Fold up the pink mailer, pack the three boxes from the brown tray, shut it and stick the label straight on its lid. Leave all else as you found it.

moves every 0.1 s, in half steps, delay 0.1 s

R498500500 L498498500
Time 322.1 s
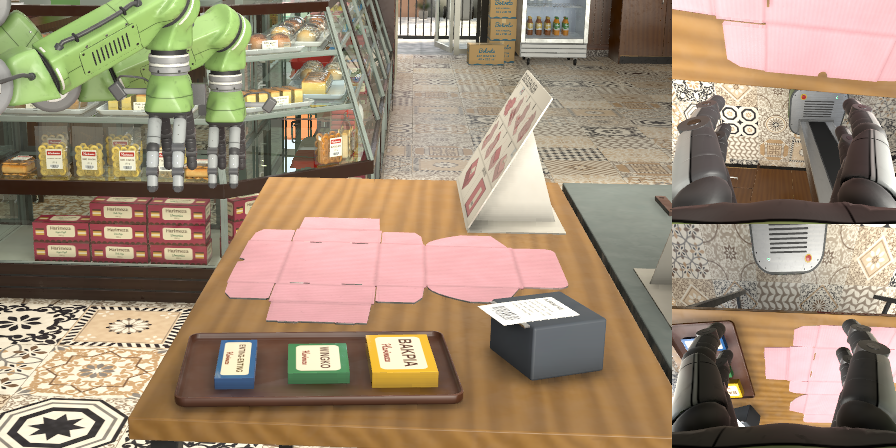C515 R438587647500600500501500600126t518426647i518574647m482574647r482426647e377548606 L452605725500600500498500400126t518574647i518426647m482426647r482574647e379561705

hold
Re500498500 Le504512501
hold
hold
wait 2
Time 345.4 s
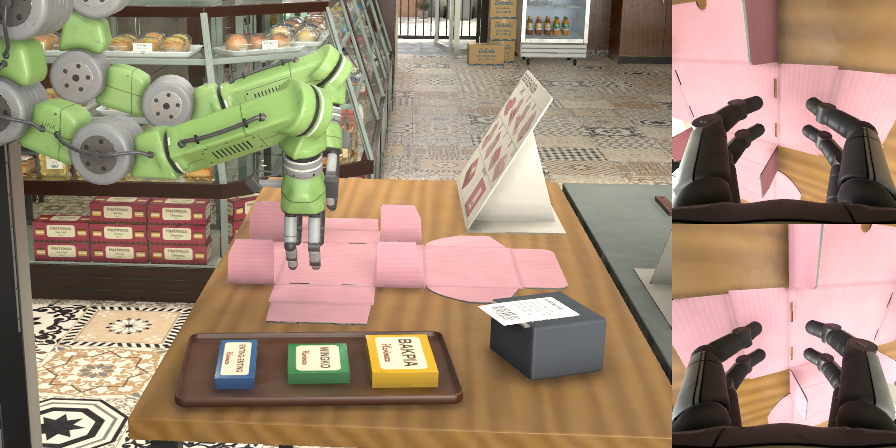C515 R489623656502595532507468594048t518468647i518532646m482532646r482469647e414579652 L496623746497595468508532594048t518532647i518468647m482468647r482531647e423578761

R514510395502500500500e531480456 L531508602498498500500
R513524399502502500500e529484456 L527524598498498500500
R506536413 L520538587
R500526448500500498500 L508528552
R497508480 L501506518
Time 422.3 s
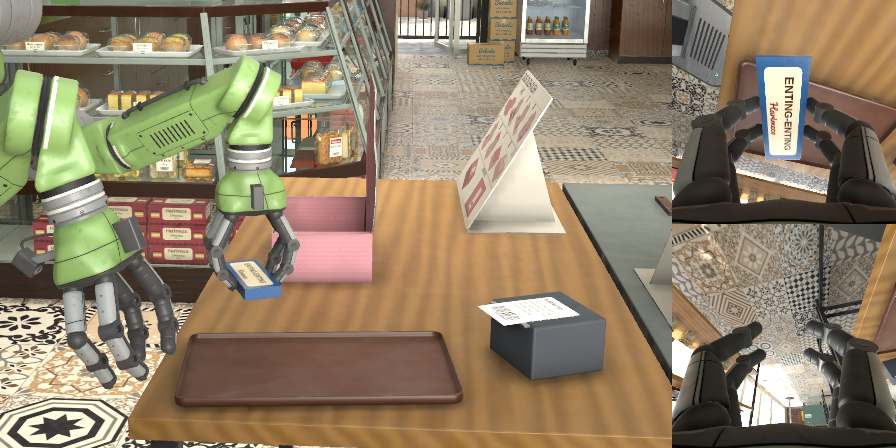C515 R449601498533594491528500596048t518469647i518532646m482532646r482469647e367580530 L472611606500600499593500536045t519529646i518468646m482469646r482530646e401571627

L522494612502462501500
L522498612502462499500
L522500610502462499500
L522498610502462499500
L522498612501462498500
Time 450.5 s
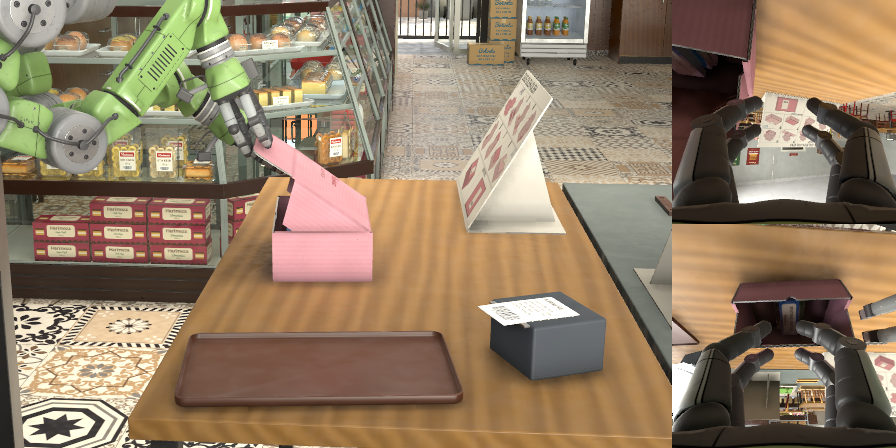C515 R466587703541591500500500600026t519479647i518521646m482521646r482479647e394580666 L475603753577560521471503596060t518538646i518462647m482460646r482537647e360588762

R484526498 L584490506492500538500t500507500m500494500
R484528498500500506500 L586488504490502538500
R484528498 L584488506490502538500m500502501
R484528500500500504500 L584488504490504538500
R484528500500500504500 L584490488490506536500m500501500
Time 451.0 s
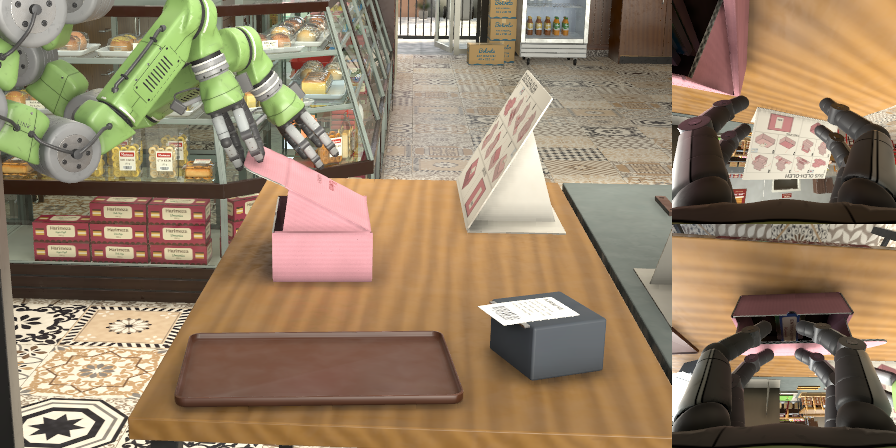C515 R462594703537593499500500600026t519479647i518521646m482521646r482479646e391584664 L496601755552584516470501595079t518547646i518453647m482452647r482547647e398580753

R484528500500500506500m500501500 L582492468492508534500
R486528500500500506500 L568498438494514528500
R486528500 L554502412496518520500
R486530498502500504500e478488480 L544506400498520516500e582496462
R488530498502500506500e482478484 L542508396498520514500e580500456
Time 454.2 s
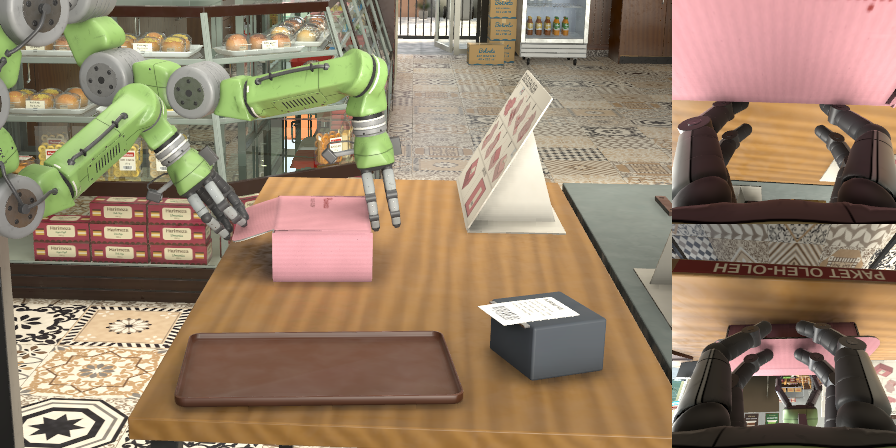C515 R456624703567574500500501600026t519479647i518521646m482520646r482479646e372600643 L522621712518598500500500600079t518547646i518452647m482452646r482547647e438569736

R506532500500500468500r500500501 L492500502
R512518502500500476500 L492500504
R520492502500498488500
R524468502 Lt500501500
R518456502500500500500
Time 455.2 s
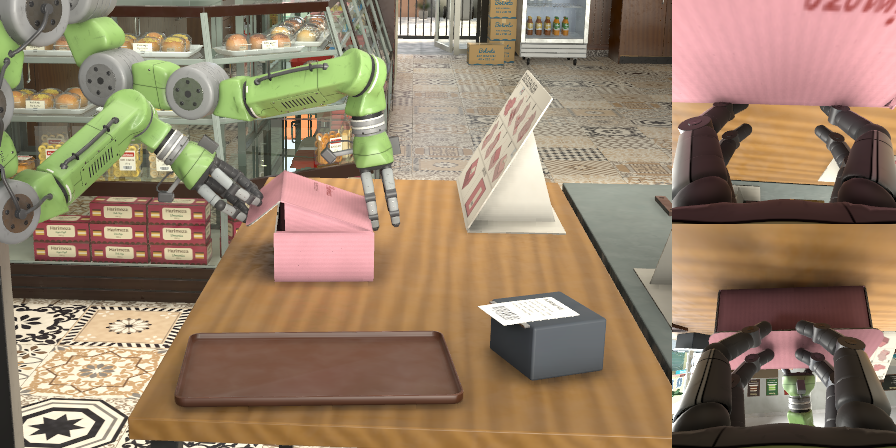C515 R463612703579562501499500600026t519479647i518521647m482521646r482480647e373601644 L521621713518598500499500600079t518548647i518453647m482452646r482547647e438570737

R538474500500502510500
R542492500500500518500
R546508500500500522500m500503501
R538512500500500520500
R520508500t501501500
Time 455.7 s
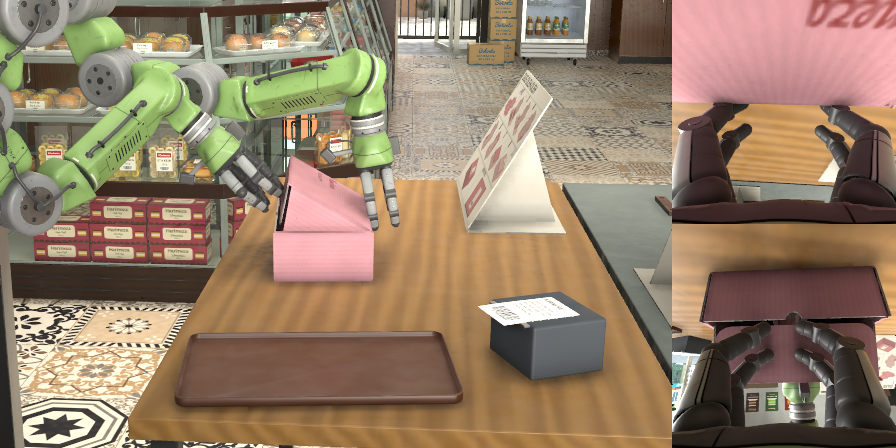C515 R473611703569572501499500600027t518478647i518521647m482521646r482479647e380600655 L521621713517598500499500600079t518548647i518453647m482452646r482547647e437570737

R506502500
hold
Rr500498500
R500500500 L492490498
R498504500 L490470498
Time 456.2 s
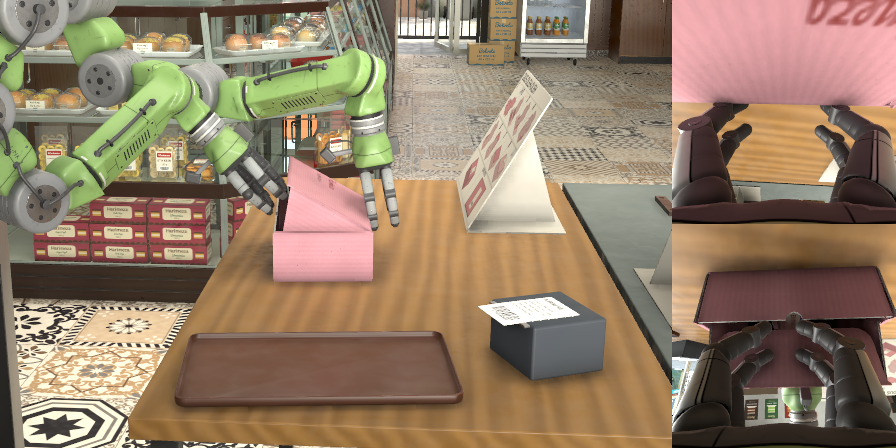C515 R473612703568573501499500600026t519479647i518521647m482521647r482478647e380600655 L521620713517598500499500600079t518548647i518453647m482452646r482547647e437569737

R496508498 L480458498
R496510498 L466460500i500499499
R494510500 L454470500
R494510500m500501501r500501500 L450474500
R494510500 L450480500
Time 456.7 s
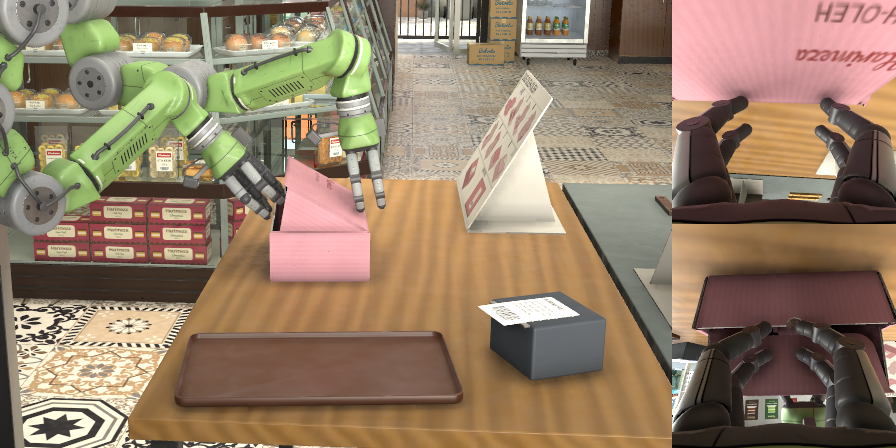C515 R472614703569573501499500600026t519479647i518521647m482523647r482478647e379600654 L513611713518598500499500600080t519548646i518452646m482452646r482547647e431569738

R496510500 L450484500
R496510500 L448490500i500500501
R496508500m500499500 L444494500
R496504500 L454500500i500501501
L474504500
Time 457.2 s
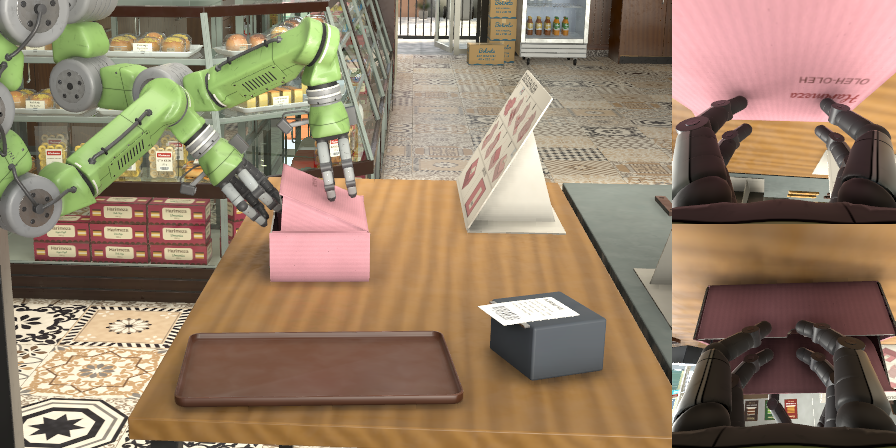C515 R471617703568573501499500600026t519479647i518521647m482522647r482479647e378601653 L500608713518598499499501600081t518548646i518451646m482452646r482547647e421571740

L492504500502500502500
R502498500500502500500
Rm500499499 Lt500499501i500502501
hold
R486486492 L486508500
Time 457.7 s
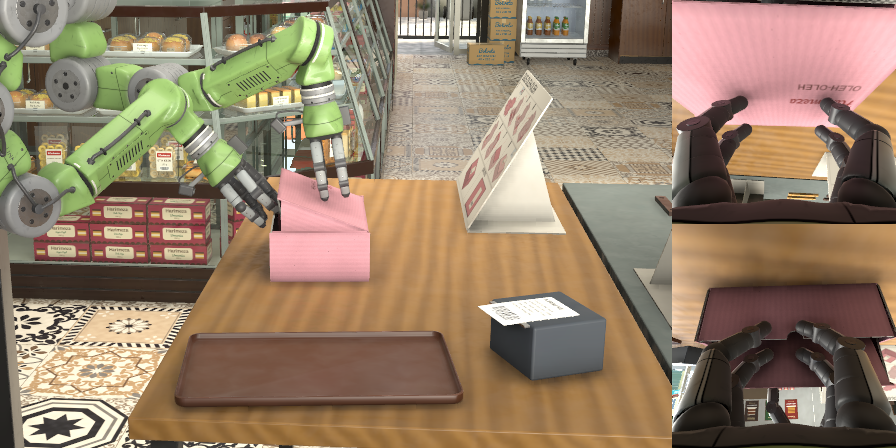C515 R470617703568573500499500600026t519479647i518521647m482522647r482479647e378601653 L500608712518598500499500600080t519548647i518452647m482452646r482547647e421570740

R456468476500500502500 L468516500500500504500
R446458450500500506500m500499500 L456524500500500506500
R462460422500500508500 L458524500502500508500t500500499e478514504
R480464404500502510500 L468522500502502508500i500501500e490512502
R488468398498502512500 L480522500500500508500
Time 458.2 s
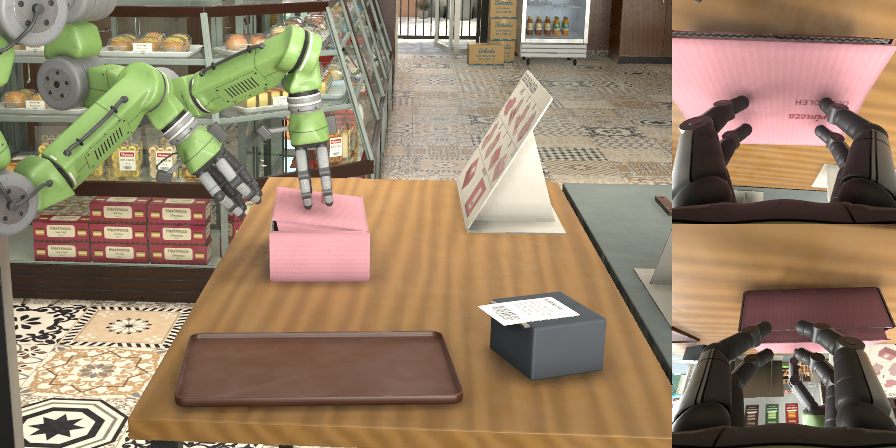C515 R461609688564577501499500600026t519479647i518521647m482521646r482479647e368597646 L491612712513599500499500600078t518547647i518453647m482452646r482547647e415573741

R488468398498500512500 L488522500500500506500
R488470398498500512500 L492520502500500504500
R490474422 L494512502
R494486462498502504500 L494506502502500502500i500499500
hold
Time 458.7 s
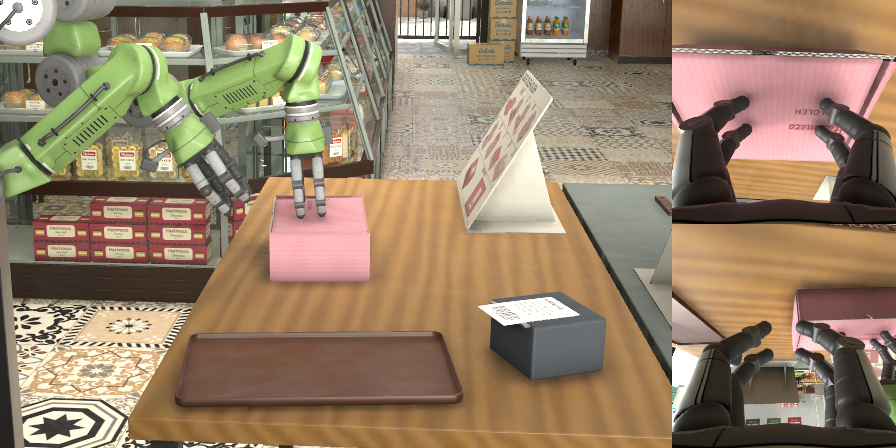C515 R459602667558582501499500600026t519479647i518521647m482521646r482479647e360593651 L489616712509600499499501600078t518547646i518453647m482452646r482547647e415574741

hold
hold
R528496504t500495500i500505500m500505500r500495500 L502464502504502498500t500495500i500505500m500506500r500494500
R556494506500500502500 L508428504510506496500t500489500i500511500m500512500r500489500
R570492506r500496500 L526426506524512490500t500489500i500512500m500512500r500488500
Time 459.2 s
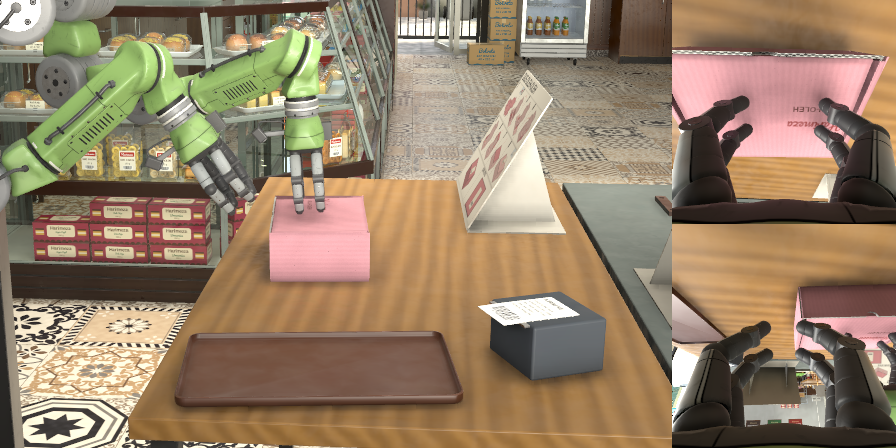C515 R465602668557582500499500600033t519476647i518524647m482524647r482476647e367593653 L490609713510599502501498600070t518543646i518457647m482457646r482543647e416570740

R568492502500502502500 L540452512540518486500t500488500i500512500m500512500r500488500
R564492486500502504500 L548474514550522484500t500489500i500512500m500512500r500488500
R558490470500500508500 L550484516552522482500t500488500i500512500m500512500r500488500
R548490454500500510500 L548488516550524480500t500490500i500511500m500511500r500489500
R538492444500500510500 L546488518550524480500t500491498i500514497m500513497r500486497
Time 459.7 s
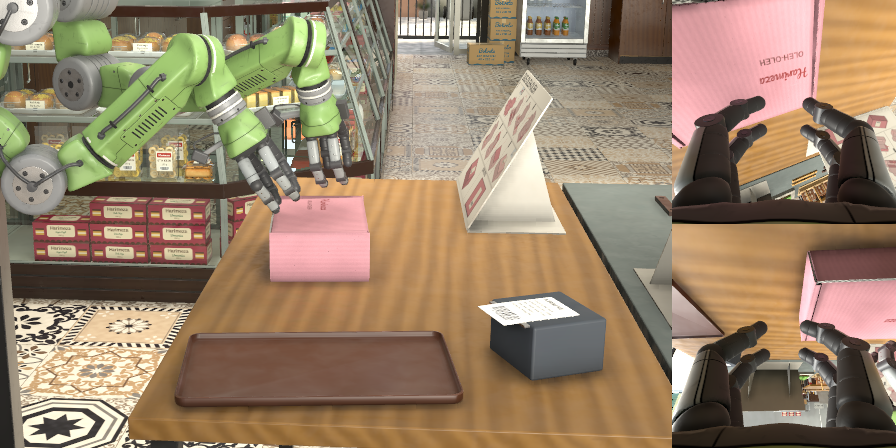C515 R481600662551586500500500600036t519474647i518526647m482526647r482474647e387591657 L503601717527588538516457589034t518524646i518474647m482475646r482526647e423571731

R532492440500500510500 L546490518550524480500t500499500i500502500m500501500r500499500
R530492438500500510500 L548492518552524480500t500497499i500506499m500505499r500495499
R532494438500500510500 L550492520552524480500t500485495i500520492m500520493r500480492
R532494438498500510500 L550492520550524480500t500500501i500499501m500500501r500500501
R532494438498502510500 L548492520550524482500r500505502
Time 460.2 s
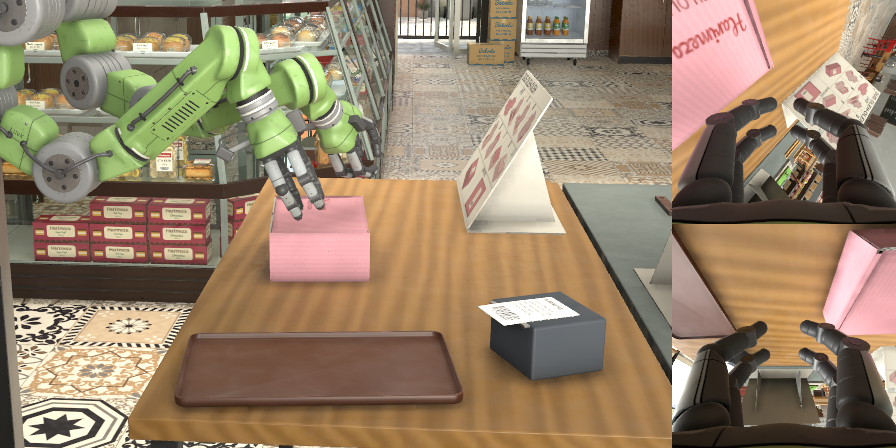C515 R490599645543591500499500600036t519474647i518526647m482526647r482474647e400586654 L517598723550558564521420556006t518512643i518491642m482490643r482509642e423578726

R530492440500502510500 L548494522552524482500
R530492440500500510500 L548494522552524480500
R528494444498500510500 L546494520548524482500i500498500
R518494464498500506500 L528496514530516488500
L510498508512508494500
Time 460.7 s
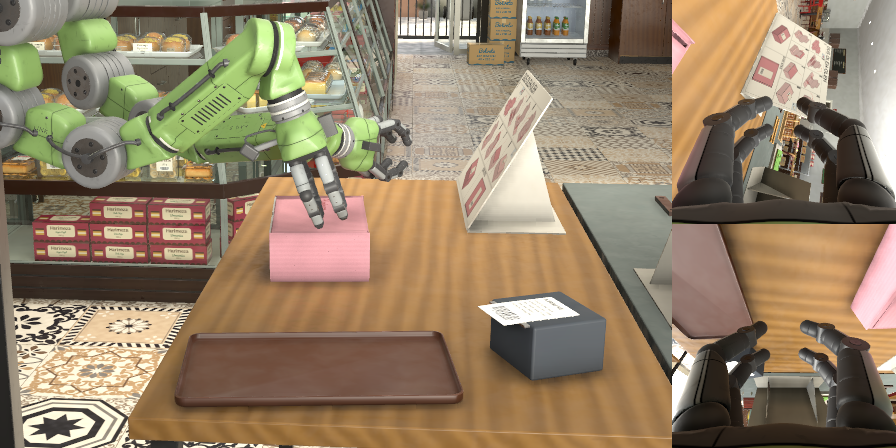C515 R498598631534594500500500600036t519474647i518526647m482526647r482474647e413579648 L529595727568522570516402516026t518521647i518479647m482479647r482521646e422584727

hold
hold
L496500502
hold
R498500504 L498502502
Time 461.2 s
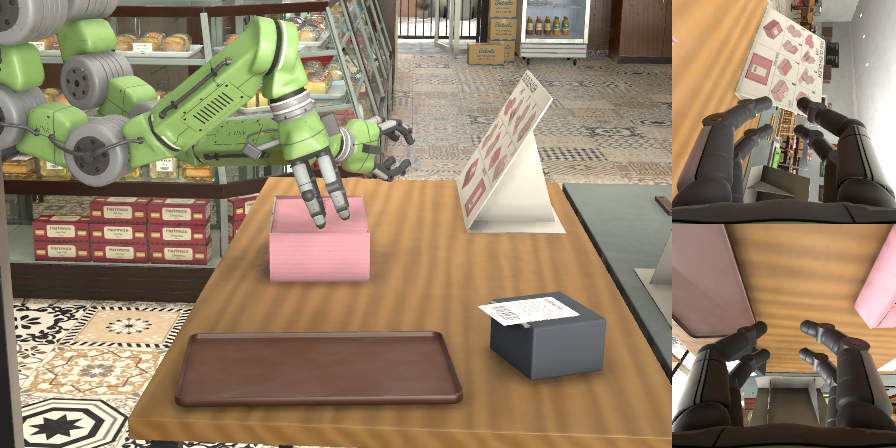C515 R498598631534594500500500600036t519474647i518526647m482526647r482474647e413579648 L529595727569521569515402514027t518521647i518479647m482479647r482521646e422584728

L498502504
R498498504
hold
L498498502
hold
B501497498
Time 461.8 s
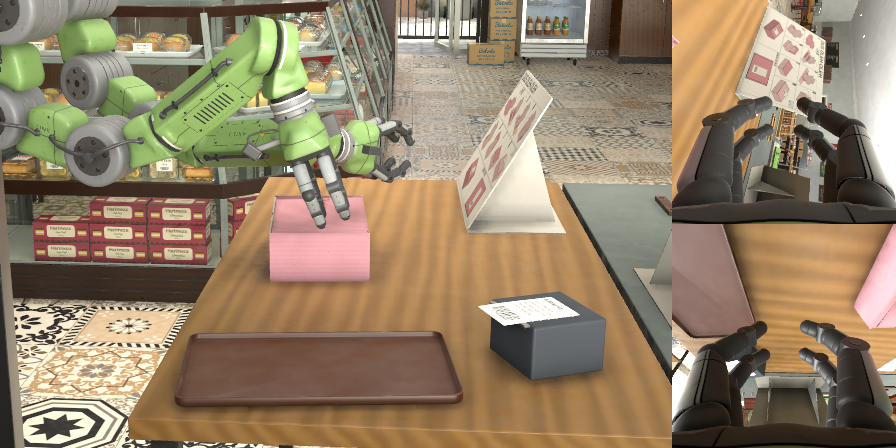C515 R498598631534594500500500600036t519474647i518526647m482526647r482474647e412579648 L529596728569521569515402514027t518521647i518479647m482479647r482521646e422585728

B504490491
B507480481
B511469470
B514460462
B517452454
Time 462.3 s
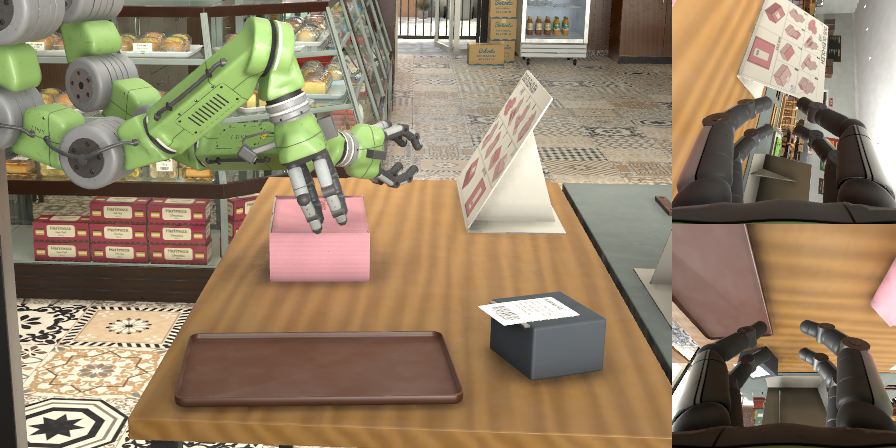C515 R496598614534594497506501600036t519474647i518526647m482526647r482474647e412579632 L534596708574521564516402514027t518521647i518479647m482479647r482521646e427584711

B519446449
B520441445
B520440443
B520440442
B520442444
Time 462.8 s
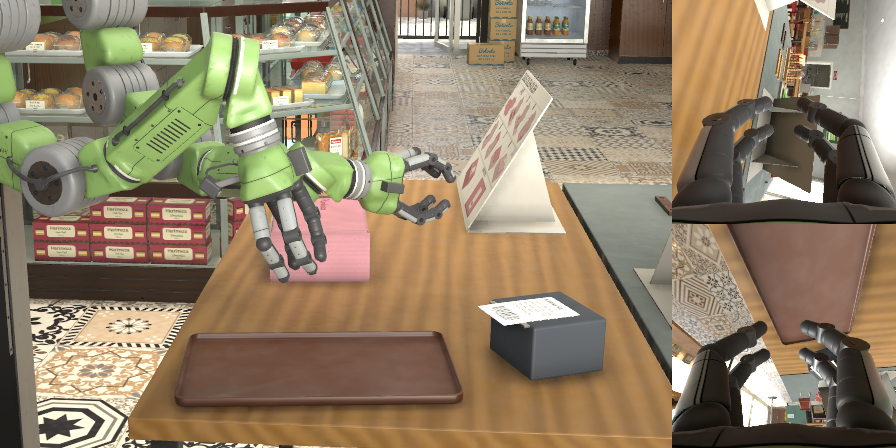C515 R484598558533594491526500597036t519474647i518526647m482526647r482474647e405579592 L540596643585521549518402510027t518521647i518479647m482479647r482521646e436585666

B518446449
B516452455
B514460461
B512469470
B508479480
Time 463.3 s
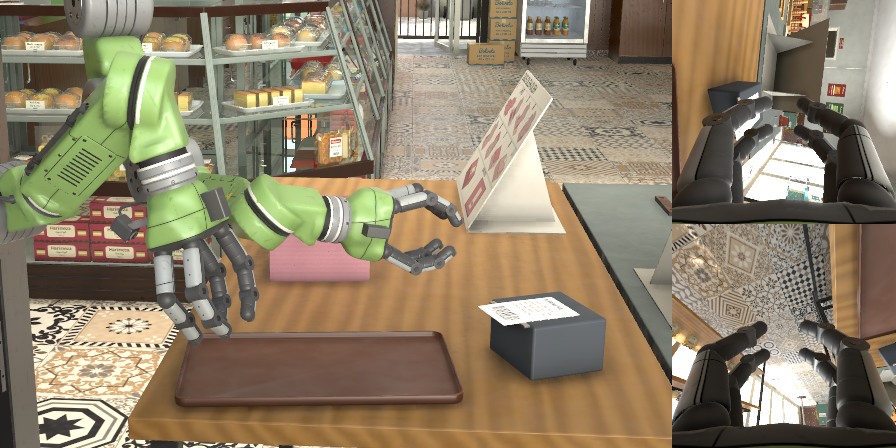C515 R464598512531594486542500591036t519474647i518526647m482526647r482474647e393579563 L533596587592520534519402507027t518521647i518479647m482479647r482521646e436585631

B504490490
hold
hold
hold
hold
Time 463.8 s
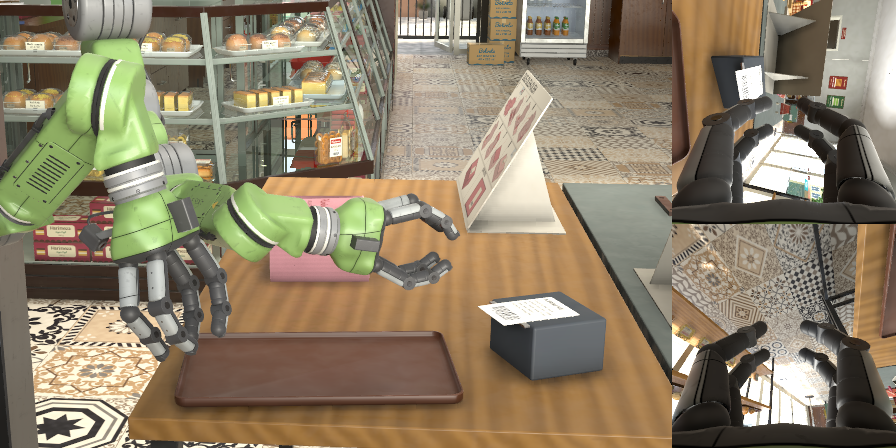C515 R461598507531594484544500590036t519474647i518526647m482526647r482474647e392579560 L532596580593521531520402507027t518521647i518479647m482479647r482521646e436585627

hold
hold
hold
hold
hold
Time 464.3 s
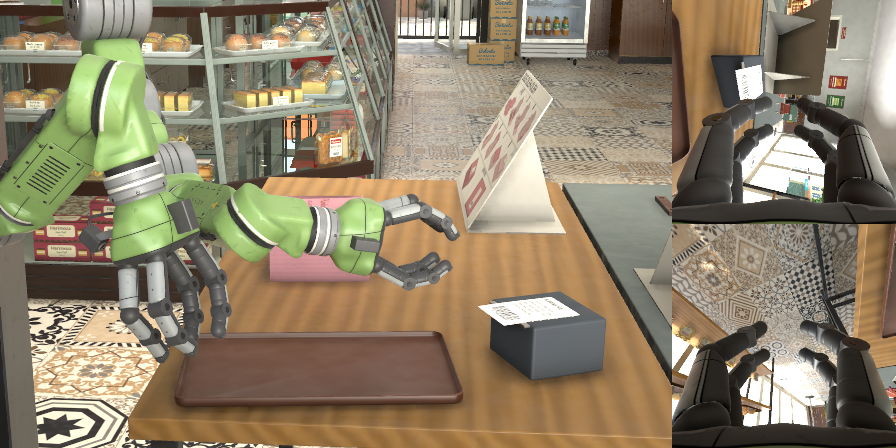C515 R461598506531594485544500590036t519474647i518526647m482526647r482474647e392579559 L532596579593521531520402506027t518521647i518479647m482479647r482521646e436585627

hold
L513534507
L526570512
L534586514
L534580514
